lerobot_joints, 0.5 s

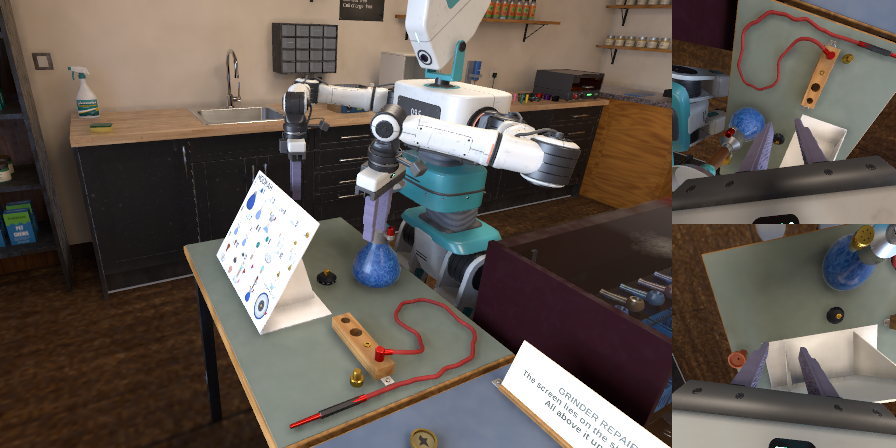R joints 95 33 -90 99 -86 92 -98, 460 -130 217, 0 0 -100, 28 96 0, 56. L joints 99 62 -89 107 -73 93 -15, 418 262 256, -6 -18 -98, 87 46 -14, 40. Torso joints 380. Base. Camera 907 1040 687, -41 -81 -42, -90 43 3
{"right_j1.pos": 94.8, "right_j2.pos": 33.4, "right_j3.pos": -90.1, "right_j4.pos": 99.2, "right_j5.pos": -85.7, "right_j6.pos": 92.0, "right_j7.pos": -97.7, "right_grip.pos": 44, "left_j1.pos": 99.3, "left_j2.pos": 62.0, "left_j3.pos": -89.0, "left_j4.pos": 106.7, "left_j5.pos": -73.2, "left_j6.pos": 92.6, "left_j7.pos": -15.4, "left_grip.pos": 32, "t1.pos": 380.1, "forward.pos": 0.0, "left.pos": 0.0, "turn_left.pos": 0.0}

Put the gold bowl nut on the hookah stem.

{"right_j1.pos": 94.9, "right_j2.pos": 33.4, "right_j3.pos": -90.1, "right_j4.pos": 99.1, "right_j5.pos": -85.6, "right_j6.pos": 92.1, "right_j7.pos": -97.7, "right_grip.pos": 44, "left_j1.pos": 94.2, "left_j2.pos": 60.7, "left_j3.pos": -95.4, "left_j4.pos": 89.8, "left_j5.pos": -82.9, "left_j6.pos": 87.2, "left_j7.pos": 0.8, "left_grip.pos": 32, "t1.pos": 379.6, "forward.pos": 0.1, "left.pos": 0.0, "turn_left.pos": 0.0}
